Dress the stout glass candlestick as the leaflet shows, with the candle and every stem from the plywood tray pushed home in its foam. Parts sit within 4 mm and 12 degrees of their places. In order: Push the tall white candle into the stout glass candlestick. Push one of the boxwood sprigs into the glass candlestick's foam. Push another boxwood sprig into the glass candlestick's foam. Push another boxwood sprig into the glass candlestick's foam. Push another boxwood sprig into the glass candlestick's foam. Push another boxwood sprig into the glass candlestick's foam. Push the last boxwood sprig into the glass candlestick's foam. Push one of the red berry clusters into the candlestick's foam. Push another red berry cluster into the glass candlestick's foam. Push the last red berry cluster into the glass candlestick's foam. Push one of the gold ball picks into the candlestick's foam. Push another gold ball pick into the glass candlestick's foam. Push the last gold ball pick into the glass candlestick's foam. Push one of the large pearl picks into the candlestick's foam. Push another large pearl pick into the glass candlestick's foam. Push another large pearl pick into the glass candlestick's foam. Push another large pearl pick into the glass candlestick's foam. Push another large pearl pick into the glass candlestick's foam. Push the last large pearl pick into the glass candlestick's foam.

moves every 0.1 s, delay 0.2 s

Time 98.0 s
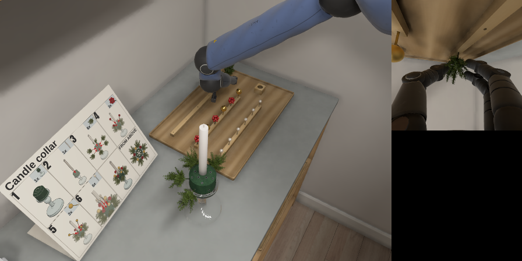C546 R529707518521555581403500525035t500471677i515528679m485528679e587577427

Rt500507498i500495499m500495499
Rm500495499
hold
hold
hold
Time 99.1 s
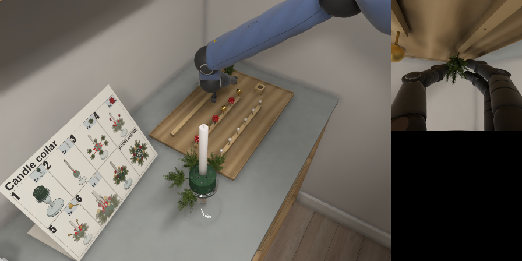C546 R529707518521555581403500525033t500472676i515528678m485527678e587577427

R500489498
R500485498
R501481499
R501480499
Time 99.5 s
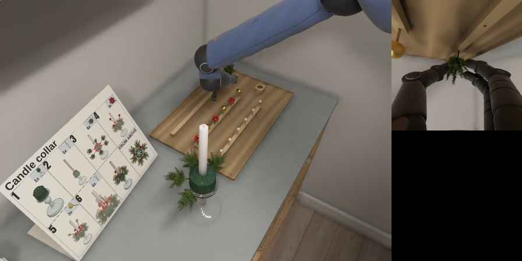C546 R529705518521555581403500525033t500472676i515528678m485527678e588576427

R501483499t500504499m500497499
R500488499
R500492498
hold
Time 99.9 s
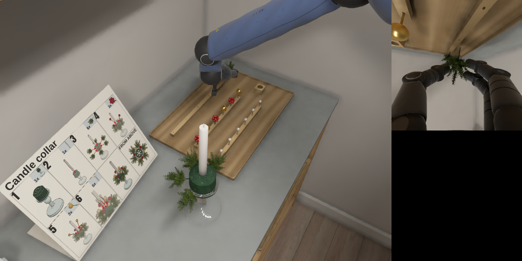C546 R529698518521555581403500525032t500473676i515528678m485527678e591571429

hold
hold
R503492493499500500500e499498500
R506486486498498499500e507490503
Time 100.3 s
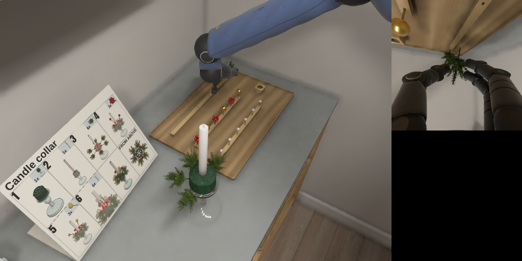C546 R529697518521555581403500525032t500473676i515528678m485527678e592571429

R510483475496495497500
R514484466493491495500t500505499i500495498m500496499
R515486459490486494500
R516487454488483492500t500506499i500494498e544475508
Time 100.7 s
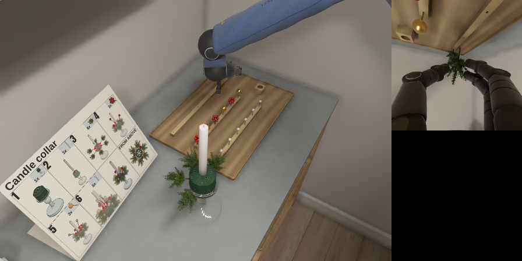C546 R532692510518559579402504520032t500473676i515528678m485527678e597566431

R516489453487480492500e552482504
R514490454486478492500e558489501
R513491456487476492500
R511491458488474493500
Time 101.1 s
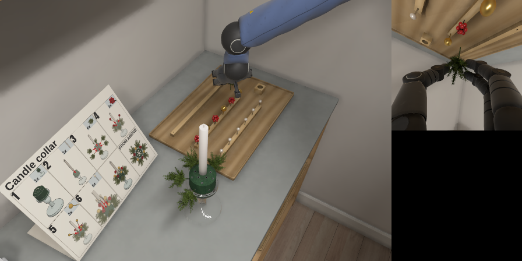C546 R538688491505571571402516492032t500473677i515527678m485527678e617556433

R510493458489473495500
R509493459489472496500
R510494459491470497500
R509494460492469499500e560505485
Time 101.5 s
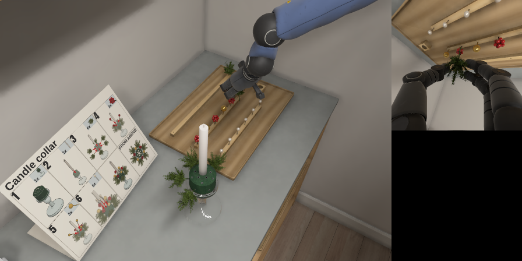C546 R542686473488582556414520453032t500473677i515527678m485527678e641552431

R508494461494469501500e556506483
R507494462495469503500e551502483
R505495461497468505500
R506496461499468507500
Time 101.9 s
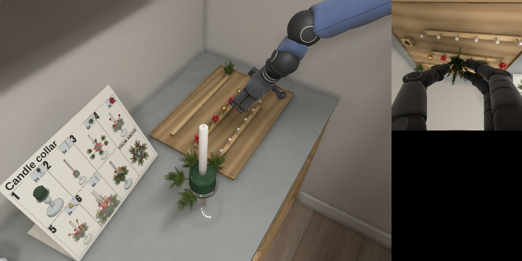C546 R544684456469587538443515419032t500473677i515527678m485527678e664552426

R505497461502469509500
R505497461504470510500
R504497460506471512500
R503498460508472513500
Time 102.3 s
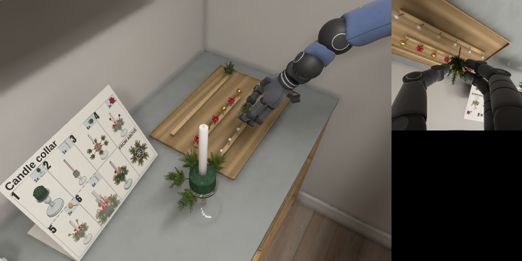C546 R546684439448583519483512402032t500473677i515527678m485527678e682552418

R502498460510473515500
R502498460512475517500
R501499459514478518500
R500499458516480518500
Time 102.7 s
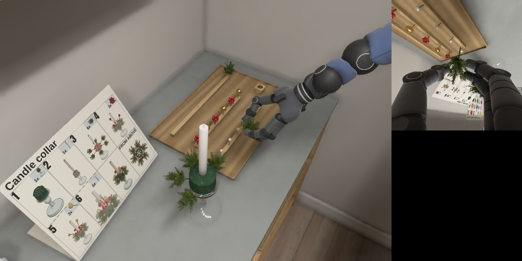C546 R546683422429571505519525405032t500473677i515527678m485527678e691553413

R498500457518483519500
R497501457520485519500
R496501456521488519500e465517518
R495501456522491519500
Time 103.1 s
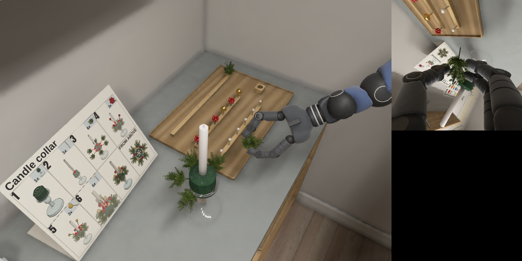C546 R544682404414551498534553422032t500473677i515527678m485527678e690554413

R493500456523494518500
R493502454524497517500
R490501454524499517500
R488502453523501515500
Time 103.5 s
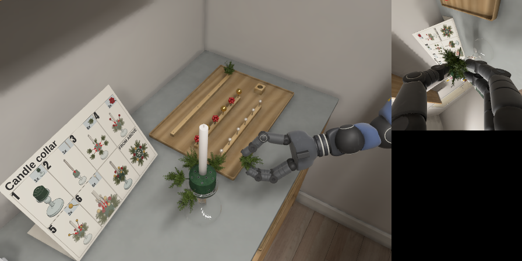C546 R541682386404529499526582449032t500473677i515527678m485527678e674563421

R486502452523503514500e442568497
R484502452523504512500e445571489
R483502458519505510500
R484502465514505507500e476554481
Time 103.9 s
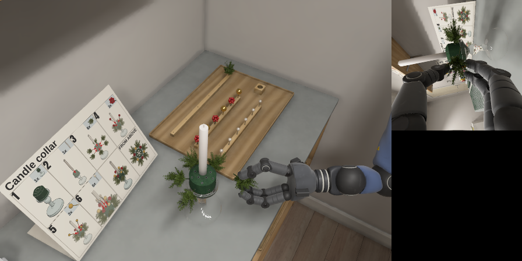C546 R535682367401509506508598481032t500473677i515527678m485527678e651587424

R484501469512505506500e494547479
R484501472511504505500e504541478
R482501474509503504500e507536479
R483501483505502502500e506524485
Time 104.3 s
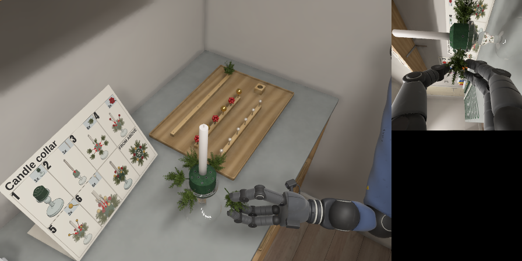C546 R527683353401498513498600502032t500473677i515527678m485527678e639610417

R487500495e506510493
R493499501t500505498i500495499e505500499
R498499500i500496499m500497499
Rt500504498
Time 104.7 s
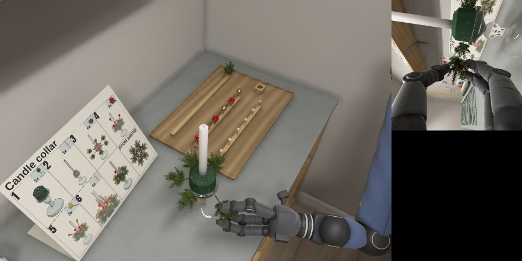C546 R520684348401494515496600509032t500473677i515527678m485527678e641622410

Rt500504499
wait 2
R500499499
R500500499
hold
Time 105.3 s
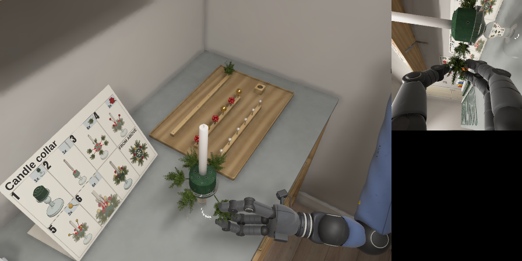C546 R520684348401495515496600508032t500473677i515527678m485527678e641621410

hold
R499499500501501500500e504500499
R497501502e507502497
R495502505500501500500e508502497
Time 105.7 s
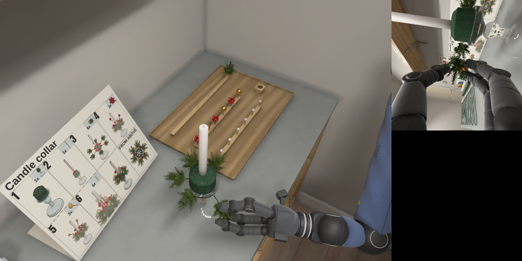C546 R520684348401495515496600508032t500473677i515527678m485527678e641621410

R495503507500501500500e508502497
R495501508e508500498
R495500507e508498499
R496500507e508497500
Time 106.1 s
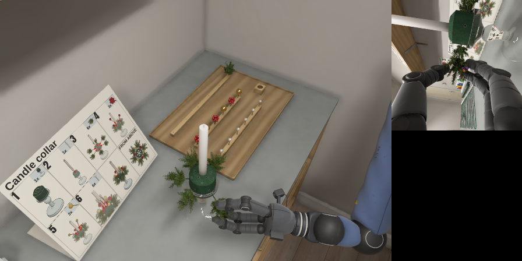C546 R518685351402494517496599509032t500473677i515527678m485527678e644623409

R496499508e509497500
R497498507e509496500
R498499505e509497499
R498499503e509499498
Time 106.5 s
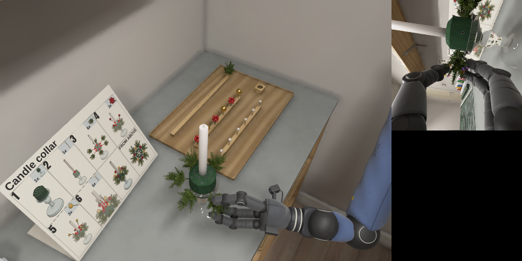C546 R516686355402494517496599509032t500473677i515527678m485527678e647622408

R499499502e508501497
hold
Rt500505499i500495499
Rt500506499m500496500
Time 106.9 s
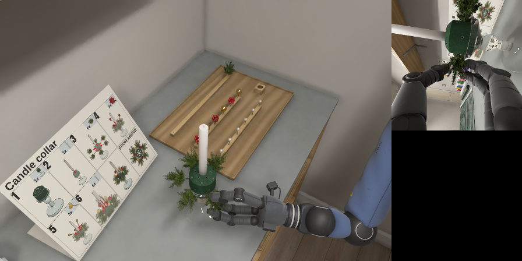C546 R515686357402494517496599509032t500473677i515527678m485527678e650622407

hold
Rt500505499i500496499m500497500
R500499499t500501499i500499499m500499499e505500498
Rt500499500i500501500m500501500e508501497
R501499499500501500500t500498500i500502500m500503500
R502499498t500497500i500504500m500504500e508501497
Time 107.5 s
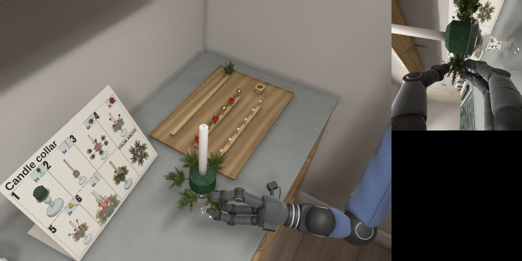C546 R515686357402494517496599509032t500473677i515527678m485526678e651622407

R501498498t500496500i500505500m500505500e508500498
Rt500486500i500512500m500512500
Rt500482500i500516500m500517500
R502498499m500514500
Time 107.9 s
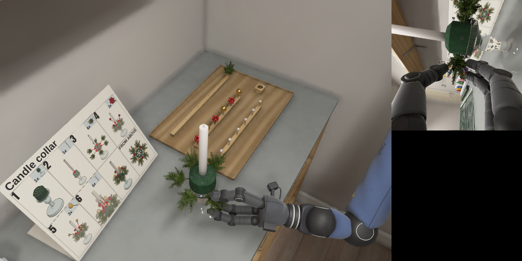C546 R516686357402494518496599509038t500469677i515531678m485530678e654623405

R511499497
R520500495
R525500496e520494497
R523500501e524492496
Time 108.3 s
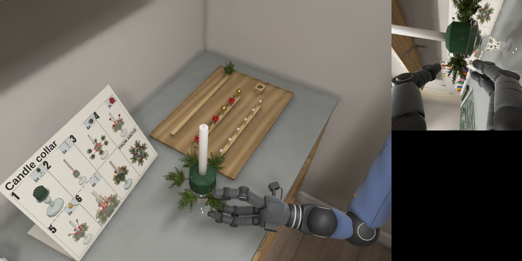C546 R517686356402494518496599509070t500452677i515545678m485545678e655623405

R518498513e521486501
R512496526499499500500
R510495541495498499500
R510494552492498498500
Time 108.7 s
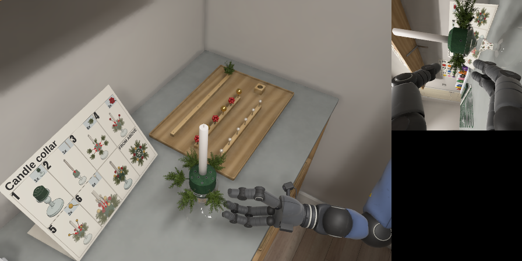C546 R527686358402494518496600509072t500452677i515546678m485546678e664620404

R511494558489499498500
R511494559487499497500
R510494558486499496500e514454514
R509495557484501495500
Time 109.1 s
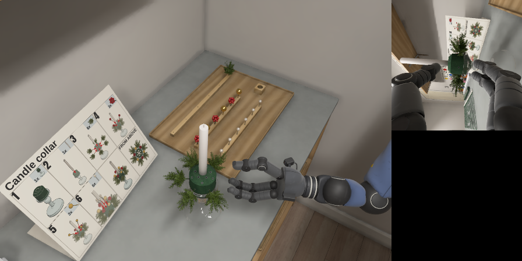C546 R531685379401498516498600497072t500452677i515546678m485546678e671604410

R508496557483503494500
R508497555482504494500
R508498553481505494500
R507498552481507494500
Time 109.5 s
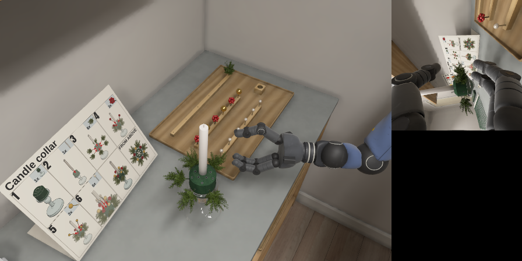C546 R536684405402508517503596474072t500452677i515546678m485546678e676587415

R507498552481510494500
R507499550481512495500
R507500549480513496500
R506500549480514496500
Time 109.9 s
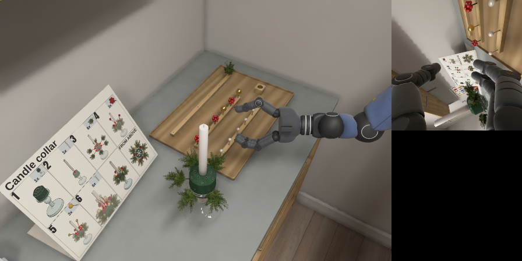C546 R539684428405520522506585447072t500452677i515546678m485546678e681575416

R505500547481516497500
R506501546482517498500
R506501546482518499500
R505502546482519500500
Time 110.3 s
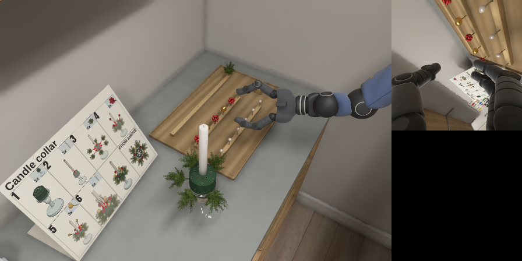C546 R542686450412532534495565424072t500452677i515546678m485546678e683568416

R504503546483520501500
R504504546484520501500
R504504546485520502500e491502504
R504505546485521503500
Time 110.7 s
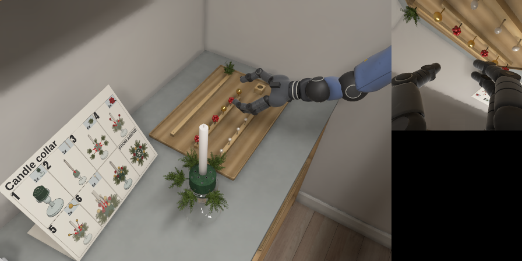C546 R545688471422542547472543414072t500452677i515546678m485546678e682567416

R504505547486521504500
R504507547487520505500
R503508549489519505500
R503509550490518505500
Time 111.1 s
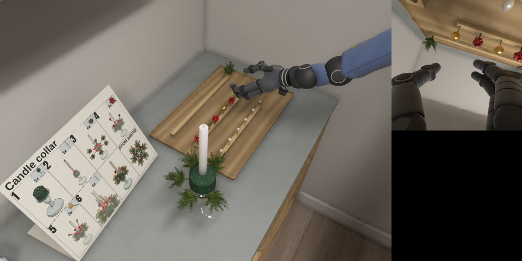C546 R548691493435550558445522420072t500452677i515546678m485546678e678569418

R501511548491516504500
R500511543493513504500
R498510532496509502500
R497507521498506501500
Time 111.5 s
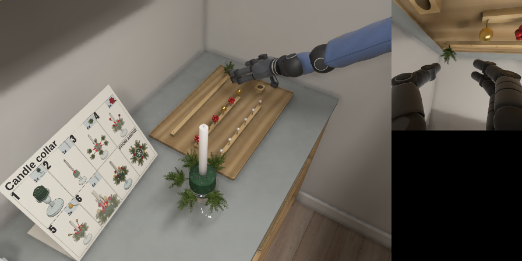C546 R549696515447554565425505435072t500452677i515546678m485546678e671576420

R498502509
R499499501
hold
R500498498500500500500
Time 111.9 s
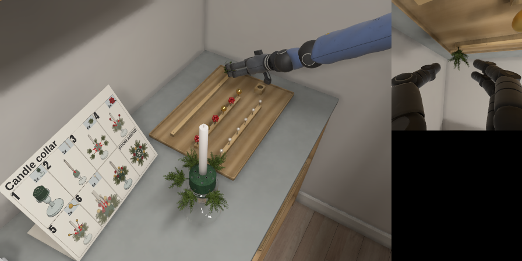C546 R549700526452556568419500442072t500452677i515546678m485546678e665582421

R500499499
R499501500
R497503502
R493507505e484511502
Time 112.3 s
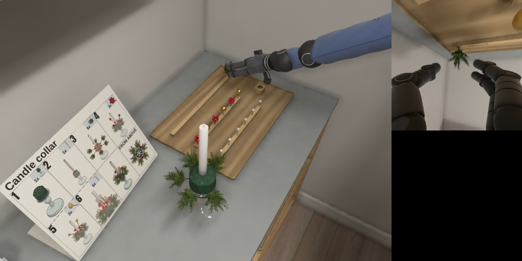C546 R548700526452556568419500442072t500452677i515546678m485546678e665582421

R491510508
R489511510499500500500
R491511511
R492508509
